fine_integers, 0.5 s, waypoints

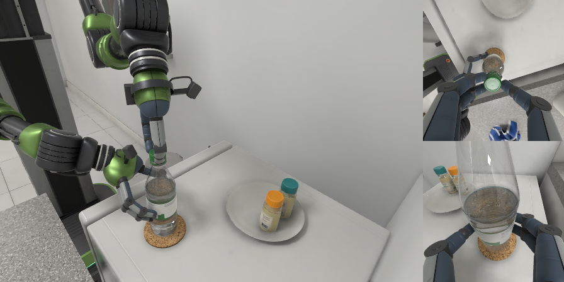R 755 58 84, 82 26 -50, 30 -95 0, 56, tips 0 -37 145, 12 37 147, -12 36 147. L 763 58 228, 0 0 -100, 91 -42 0, 22, tips 0 20 144, 12 -19 146, -12 -19 146. Camera 1099 -139 495, -59 60 -53, 69 72 5
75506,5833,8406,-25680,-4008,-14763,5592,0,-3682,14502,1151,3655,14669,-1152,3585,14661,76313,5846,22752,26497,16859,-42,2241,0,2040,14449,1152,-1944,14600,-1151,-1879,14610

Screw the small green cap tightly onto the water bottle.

75503,5842,8419,-25672,-4006,-14761,4118,0,-2024,14217,1151,2203,14455,-1152,2137,14445,76206,5864,22516,29734,10215,-43,727,0,650,13960,1151,-811,14247,-1151,-761,14261
